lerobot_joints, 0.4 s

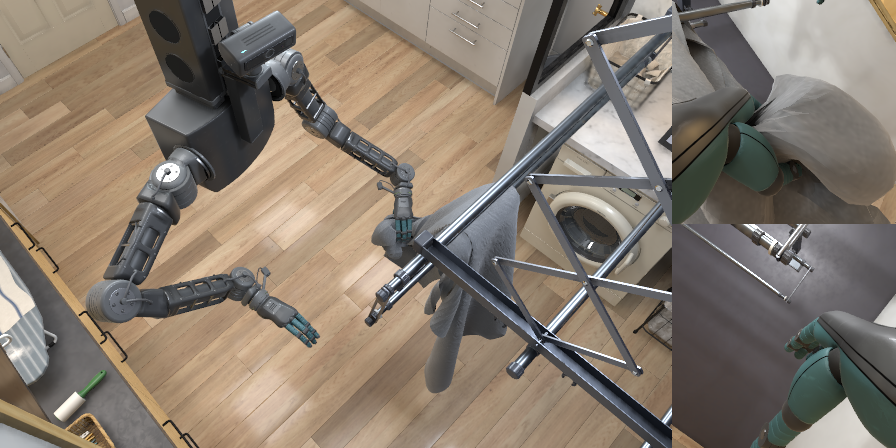R joints 89 80 -142 134 -39 -67 121, 446 -323 1288, 61 -6 -79, 79 -6 61, 96, tips 15 -12 123, 21 106 124, 4 107 126, -13 107 121. L joints 3 17 -2 62 -74 63 69, 486 207 1061, 33 -55 -77, -39 66 -64, 9, tips 20 -36 123, 20 -63 122, 3 -56 129, -12 -59 121. Torso joints 748. Base. Camera 870 -729 2785, -30 43 -85, 85 52 -4
{"right_j1.pos": 89.3, "right_j2.pos": 80.3, "right_j3.pos": -141.5, "right_j4.pos": 133.6, "right_j5.pos": -38.7, "right_j6.pos": -66.8, "right_j7.pos": 121.1, "right_grip.pos": 100, "right_thumb_x.pos": 15.2, "right_thumb_y.pos": -12.3, "right_thumb_z.pos": 123.0, "right_index_x.pos": 21.1, "right_index_y.pos": 105.6, "right_index_z.pos": 124.2, "right_middle_x.pos": 3.7, "right_middle_y.pos": 106.6, "right_middle_z.pos": 125.6, "right_ring_x.pos": -12.6, "right_ring_y.pos": 106.9, "right_ring_z.pos": 121.2, "left_j1.pos": 2.9, "left_j2.pos": 17.2, "left_j3.pos": -1.9, "left_j4.pos": 62.5, "left_j5.pos": -74.1, "left_j6.pos": 63.0, "left_j7.pos": 69.4, "left_grip.pos": 10, "left_thumb_x.pos": 20.3, "left_thumb_y.pos": -35.7, "left_thumb_z.pos": 123.1, "left_index_x.pos": 20.0, "left_index_y.pos": -63.2, "left_index_z.pos": 121.8, "left_middle_x.pos": 2.7, "left_middle_y.pos": -56.5, "left_middle_z.pos": 128.7, "left_ring_x.pos": -12.2, "left_ring_y.pos": -58.8, "left_ring_z.pos": 121.5, "t1.pos": 747.5, "forward.pos": 0.0, "left.pos": 0.0, "turn_left.pos": 0.0}

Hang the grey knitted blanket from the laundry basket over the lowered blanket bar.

{"right_j1.pos": 89.3, "right_j2.pos": 80.5, "right_j3.pos": -141.6, "right_j4.pos": 133.7, "right_j5.pos": -38.7, "right_j6.pos": -66.7, "right_j7.pos": 121.0, "right_grip.pos": 100, "right_thumb_x.pos": 15.4, "right_thumb_y.pos": -12.4, "right_thumb_z.pos": 123.1, "right_index_x.pos": 21.0, "right_index_y.pos": 105.6, "right_index_z.pos": 124.0, "right_middle_x.pos": 3.7, "right_middle_y.pos": 106.8, "right_middle_z.pos": 125.6, "right_ring_x.pos": -12.6, "right_ring_y.pos": 107.1, "right_ring_z.pos": 121.1, "left_j1.pos": 10.3, "left_j2.pos": 11.4, "left_j3.pos": -1.4, "left_j4.pos": 48.6, "left_j5.pos": -75.4, "left_j6.pos": 55.3, "left_j7.pos": 63.5, "left_grip.pos": 0, "left_thumb_x.pos": 21.5, "left_thumb_y.pos": -73.7, "left_thumb_z.pos": 101.0, "left_index_x.pos": 20.2, "left_index_y.pos": -56.1, "left_index_z.pos": 120.5, "left_middle_x.pos": 5.4, "left_middle_y.pos": -33.3, "left_middle_z.pos": 116.7, "left_ring_x.pos": -11.9, "left_ring_y.pos": -52.0, "left_ring_z.pos": 119.3, "t1.pos": 747.1, "forward.pos": 0.0, "left.pos": 0.1, "turn_left.pos": 0.0}
